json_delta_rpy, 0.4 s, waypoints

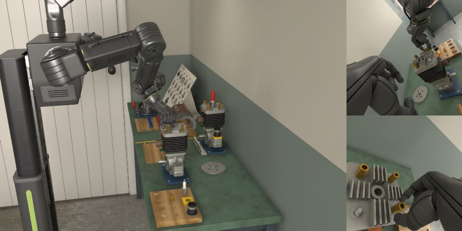R 450 -28 232, 3 -2 -100, 79 -62 4, 10, tips 10 24 104, 14 55 105, 6 37 56, -8 34 49, -18 34 45. L 447 228 314, 12 -29 -95, -35 88 -31, 18, tips 14 -18 90, 14 -60 91, 5 -36 62, -8 -34 55, -18 -32 50. Base. Camera 230 -1392 776, 17 93 -34, 98 -18 -2

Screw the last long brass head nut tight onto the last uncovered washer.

{"right": {"position": {"x": 0.2, "y": 0.3, "z": 5.8}, "rotation": {"roll": 0.2, "pitch": -0.3, "yaw": 2.7}, "grip": 0.14, "thumb": {"thumb_x": 2.5, "thumb_y": -1.0, "thumb_z": 0.0}, "index": {"index_x": -1.7, "index_y": 1.4, "index_z": 0.0}, "middle": {"middle_x": 0.0, "middle_y": 0.1, "middle_z": 4.9}, "ring": {"ring_x": 0.0, "ring_y": -0.3, "ring_z": 3.5}, "little": {"little_x": 0.5, "little_y": -0.4, "little_z": 3.4}}, "left": {"position": {"x": 0.4, "y": 0.1, "z": -0.2}, "grip": 0.23, "thumb": {"thumb_x": 0.0, "thumb_y": 0.1, "thumb_z": 0.0}, "index": {"index_x": 0.1, "index_y": 0.3, "index_z": -0.1}, "middle": {"middle_x": 0.0, "middle_y": -0.1, "middle_z": -0.4}, "ring": {"ring_x": 0.0, "ring_y": -0.1, "ring_z": 0.0}, "little": {"little_x": 0.8, "little_y": -0.2, "little_z": 0.4}}, "base": {"forward": 0.1, "left": 0.0, "turn_left": 0.0}}
